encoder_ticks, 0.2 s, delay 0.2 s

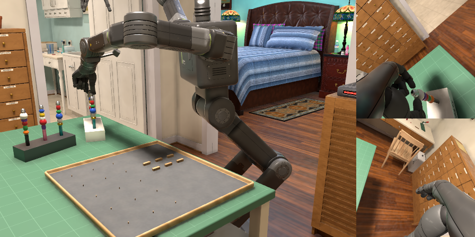R joints 3 128 31 92 120 -77 21, 417 -371 478, 0 0 -100, 100 0 0, 96, tips 15 -12 123, 21 106 124, 4 106 125, -13 107 122, -28 104 102. L joints 106 27 -106 97 101 -41 -2, 483 -14 141, 0 1 -100, -37 93 0, 12, tips 17 -28 106, 17 -66 108, 6 -44 74, -10 -40 66, -21 -39 60. Torso joints 260. Base. Camera 479 1350 423, -24 -93 -28, -97 26 -1
2082,3507,2405,3091,3409,1170,2284,96,15,-12,123,21,106,124,4,106,125,-13,107,122,-28,104,102,3255,2355,839,3149,3193,1576,2027,12,17,-28,106,17,-66,108,6,-44,74,-10,-40,66,-21,-39,60,260,0,0,2048

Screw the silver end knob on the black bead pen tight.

2082,3508,2407,3091,3409,1168,2285,96,15,-12,123,21,106,124,4,106,125,-13,107,122,-28,104,102,3284,2333,824,3258,2834,1467,2681,12,17,-28,106,17,-66,108,6,-44,74,-10,-40,66,-21,-39,59,259,0,0,2048
